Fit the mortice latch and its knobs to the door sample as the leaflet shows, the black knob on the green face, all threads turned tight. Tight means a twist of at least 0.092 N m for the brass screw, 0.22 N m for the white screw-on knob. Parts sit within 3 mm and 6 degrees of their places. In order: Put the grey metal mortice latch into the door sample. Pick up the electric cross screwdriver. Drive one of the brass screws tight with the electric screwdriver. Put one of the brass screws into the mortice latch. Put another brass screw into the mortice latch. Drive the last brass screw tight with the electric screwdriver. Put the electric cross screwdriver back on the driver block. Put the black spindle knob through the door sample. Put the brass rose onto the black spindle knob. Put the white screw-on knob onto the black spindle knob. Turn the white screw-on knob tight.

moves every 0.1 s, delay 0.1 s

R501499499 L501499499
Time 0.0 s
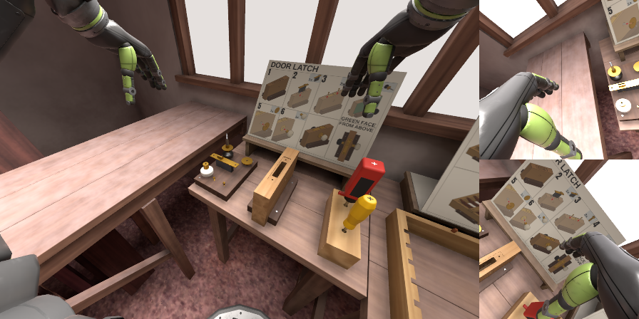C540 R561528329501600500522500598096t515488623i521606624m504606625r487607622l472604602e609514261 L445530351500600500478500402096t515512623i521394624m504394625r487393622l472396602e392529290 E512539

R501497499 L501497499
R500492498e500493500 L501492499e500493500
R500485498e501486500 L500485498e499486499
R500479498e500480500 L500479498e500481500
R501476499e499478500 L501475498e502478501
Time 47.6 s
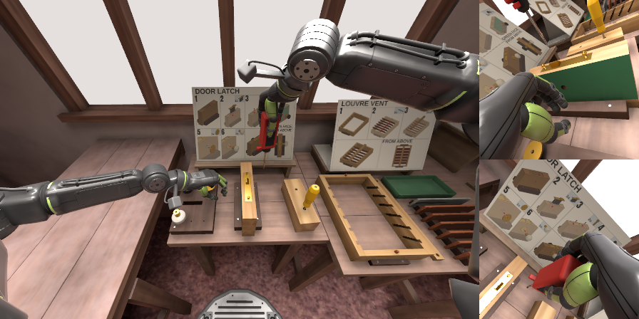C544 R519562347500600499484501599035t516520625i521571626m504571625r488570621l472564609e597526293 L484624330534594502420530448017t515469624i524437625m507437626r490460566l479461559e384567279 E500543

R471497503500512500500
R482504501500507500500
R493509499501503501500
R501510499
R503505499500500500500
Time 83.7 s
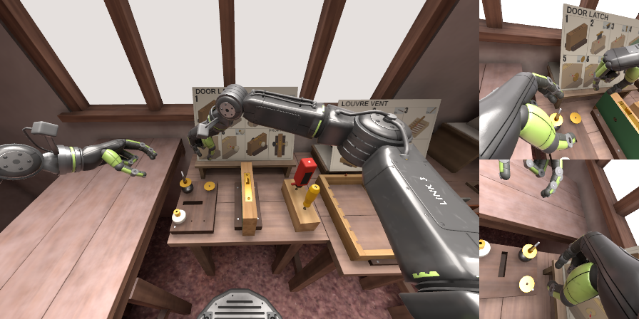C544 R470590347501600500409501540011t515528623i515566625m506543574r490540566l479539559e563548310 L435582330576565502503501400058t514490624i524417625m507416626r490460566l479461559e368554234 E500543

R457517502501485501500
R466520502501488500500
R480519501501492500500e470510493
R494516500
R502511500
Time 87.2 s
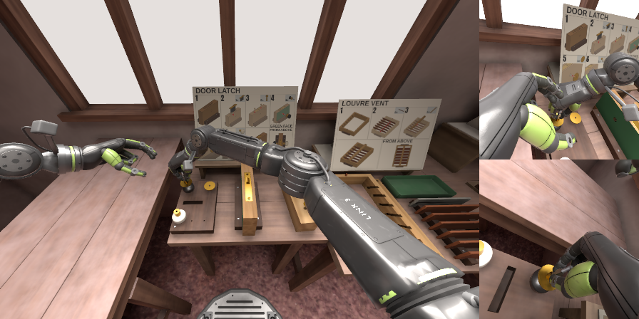C544 R449621348501600500401501515000t515539624i518556625m506544570r490540562l479540556e537568307 L435582330576565502503501400058t514490624i524417625m507416626r490460566l479461559e368554234 E500543

Rm500500497r500500497l500500498
R501497499t506519492m500500497l500500498
R501490499t508519493m500500497r500501497l500500498
R501482498
R501474498t510519493i498480491m500500497l500501498e497483503
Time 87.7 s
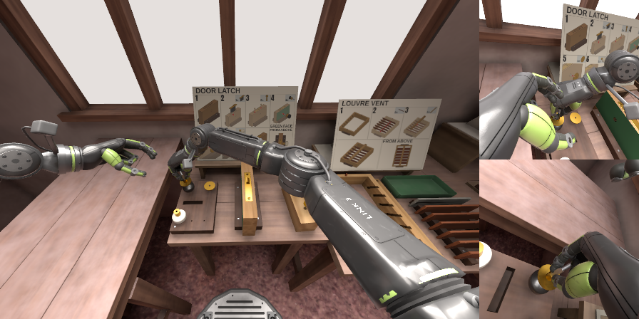C544 R449618348501600500401501515000t512541623i522555625m506544566r490541558l479540553e537567307 L435582330576565502503501400058t514490624i524417625m507416626r490460566l479461559e368554234 E500543

R502467499
R505460498500499502500t511519492m500501498r499501499
R511458496500499505500 L502500499
R522463493500498509500t505521491i502480491r499501499e539488506 L508502503498503497500
R533471490500496513500e551499506 L516505507495506495500
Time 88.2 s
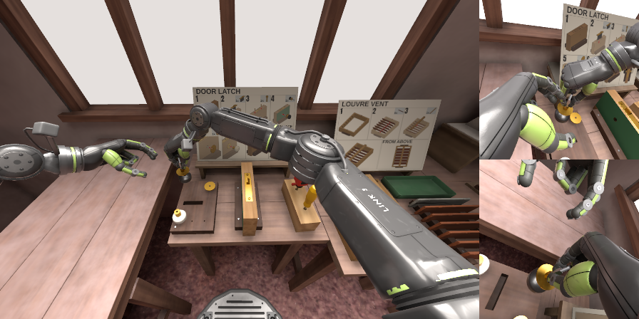C544 R452600347495600501401495513000t520539624i517556625m506545563r490542556l478541551e543559309 L436583330577564502502500400058t514490624i524417625m507416626r490460566l479461559e368554234 E500543

R538479490500495516500t499520491i501479490r500501500e557511501 L522509511493508493500
R538483490500495517500t502520492i494478489 L526511513492509491500
R537485490500496516500t508518492i495478488 L526512514492510490500
R536485490500496516500i501480490 L525512513492510490500e510507539
R535485489500495516500t509521491i502481491 L526512513491510490500
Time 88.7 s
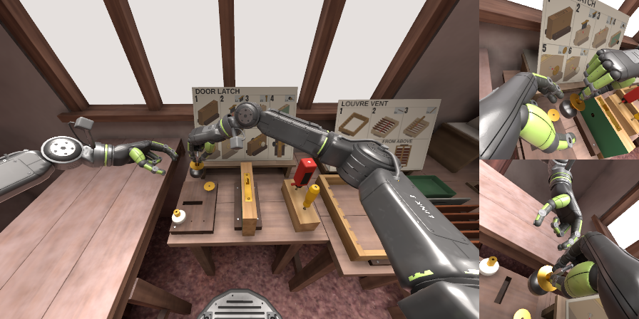C544 R470589342467594500406467505000t516539624i516555625m506545563r490543556l478541551e572564309 L448588336584550479484487402058t515490624i524417625m507416626r490460566l479461559e370557251 E500543

R533486490500495515500t504522491i503483493 L527511513492510490500
R527490493499496512500t500521492i502481492 L527513513492510490500
R519493495499498508500i496478489 L525512513492510491500e521523535
R509496497t503519492i502479490 L520509510494508493500e519522527
R502498498500499501500 L514506506496505495500e515519518
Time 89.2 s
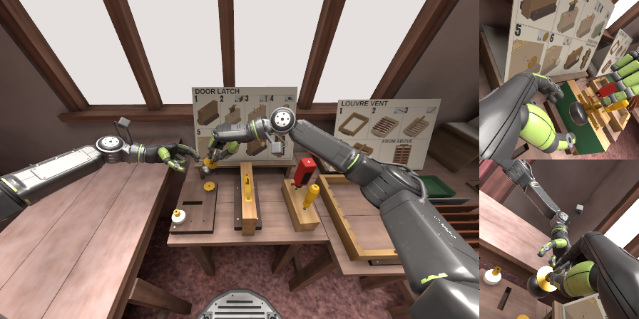C544 R483584338447585497415447500000t520540624i516557625m507545563r490543556l478541551e588576301 L462594343585529456462477411058t515490624i524417625m507416626r490460566l479461559e379565271 E500543

R500498498 L508502502498502498500e509513509
Rt501519492i500478490 L504501500499501499500e505508504
Le503504503
hold
Ri503480491
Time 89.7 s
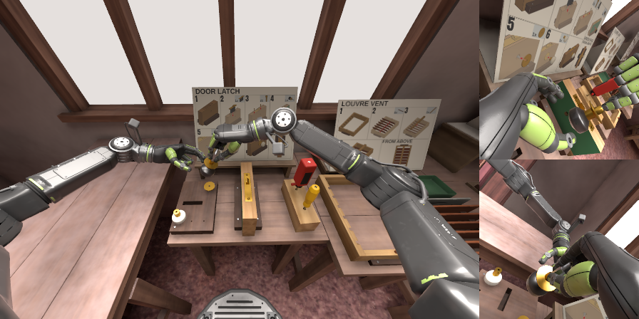C544 R483584338447584497415447499000t519539624i516556625m507545563r490543556l478541551e588576301 L465596344585524452457476413058t515490624i524417625m507416626r490460566l479461559e383572276 E500543

hold
L502499498
Rt500519492i501479490 L507498494500500499500
L514499490500500498500e501511497
L518500488500500498500e502516496
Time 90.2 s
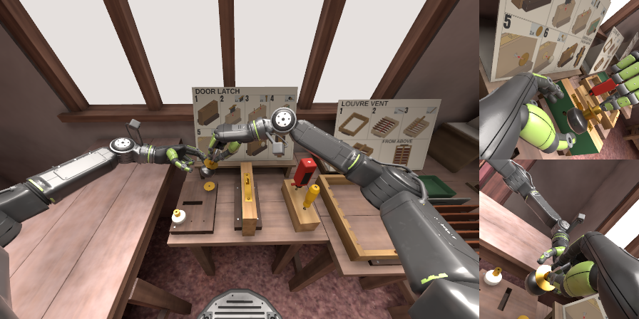C544 R483584338447585497415447499000t519539624i519556625m507545563r490543556l478541551e588576301 L467596343585523452457476413058t515490624i524417625m507416626r490460566l479461559e383572275 E500543

L518501488500500498500e502514496
L516501490
L514502492
L509501495
hold
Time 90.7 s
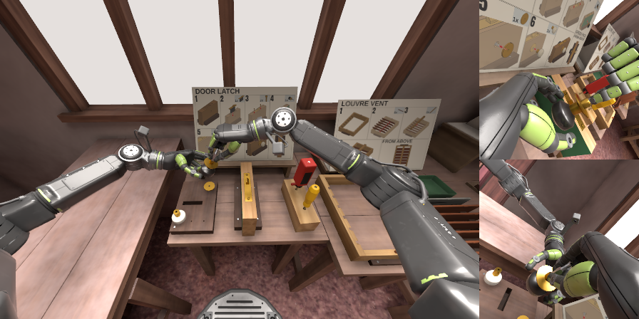C544 R483583338447585497415447499000t519539624i517556625m507545563r490543556l478541551e588576301 L474597338585521452457477413058t515490624i524417625m507416626r490460566l479461559e384577274 E500543

hold
Lt500493500i500505500m500505500
Rt500519492i503479491
Li500505500m500505500
Lt500496500i500505500m500506500
Lt500496500i500505500m500506500
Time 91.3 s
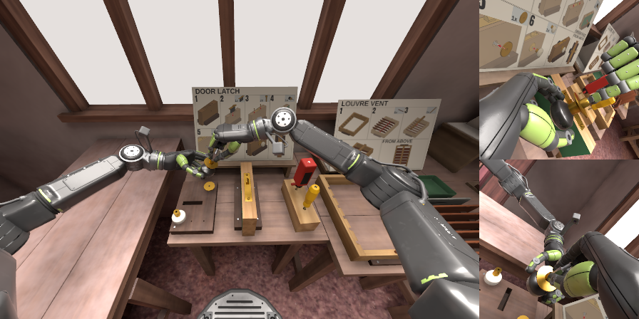C544 R483584338447585497415447499000t518539624i516556625m507545563r490543556l478541551e588576301 L475597338585521452457477413048t515484624i524421625m507421626r490460566l479461559e384577274 E500543

Li500505500m500506500
Lt501500500i500501500m500501500
Rt499519492 Lt501490498i499504499m500505498r500500499l500500499
Lt502480496i499508498m499509497r500500497l501500497
Lt502473494i499512498m499512496
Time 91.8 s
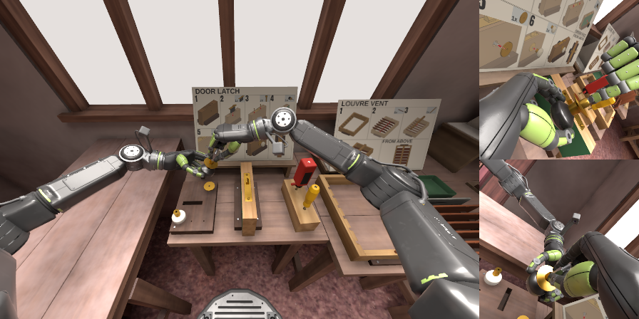C544 R483584338447585497415447499000t518539624i516556625m507545563r490543556l478541551e588576301 L475597338585521452457477413042t515483624i524425625m507425626r490460566l478461559e384577274 E500543

Lt502475494i499511498r500500497
Lt502474494i499513498m500514496r500500497l501499498
Ll500500498
Lt503474493i498512498r500500497l500500498
Lr500500497l500500498
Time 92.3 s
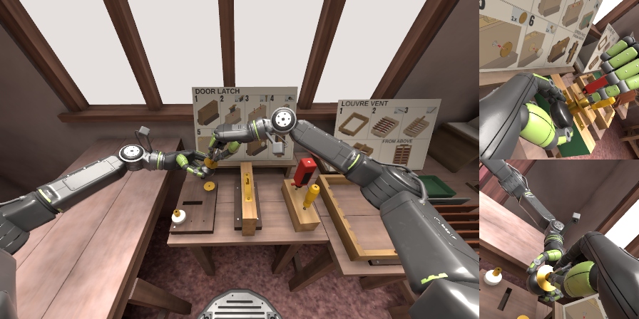C544 R483584338447584497415447499000t518539624i516556625m507545563r490543556l478541551e588576301 L475597338585521452457477413038t514480624i525428625m506426625r490460561l479460555e384578274 E500543

Rt499514494i503483493
Rt500505498i501494498 Lr500499497l500499498
Rt500499500i500501500
Rt500497500i499503500
Rt500496500i499505500
Rt499488500i499511500m500499505r500499502l500500503 Lr499499499l500499499
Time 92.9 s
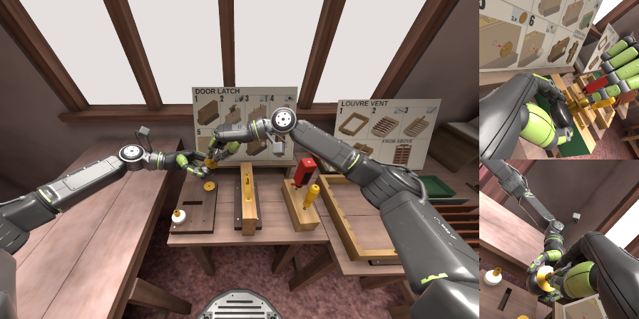C544 R483584338447584497416447499000t518537624i516558626m507545563r490543556l478541551e588576301 L475597338585521452457477413038t514480624i524427626m506426625r491459557l479460552e384578274 E500543

Rt498489500i499509500r500498506l500499503
Rt498493500i500505500m500499511r500499504l501498506
Rm500500509l500499504 Lr500498499
Rm499502508r500498503l500500503
R502498499t500495500i500505500m499501507r500498504l500500502
